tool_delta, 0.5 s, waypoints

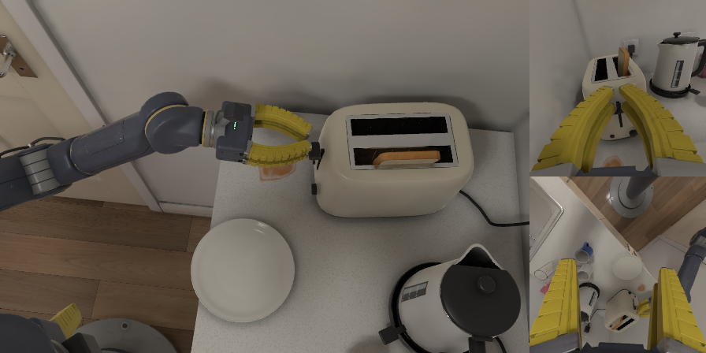R -179 558 -9, 0 100 0, -56 0 83, 110. L 69 791 371, 99 12 -9, -9 1 -100, 8. Camera 988, -1 93 36, 100 1 0

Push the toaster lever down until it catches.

R500500500 L501498517500500499501
